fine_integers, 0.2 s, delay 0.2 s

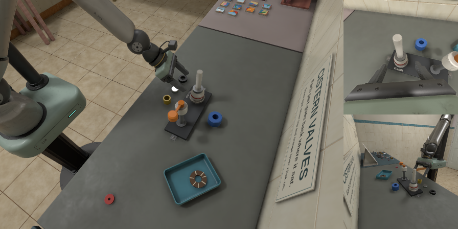R 484 425 115, 64 25 -72, 35 -94 0, 79. Camera 712 -33 646, -30 46 -83, 87 49 -4
48417,42455,11539,-27519,-5008,-11002,7881

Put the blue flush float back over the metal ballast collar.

53312,40425,17539,-28531,-6629,-7514,7876
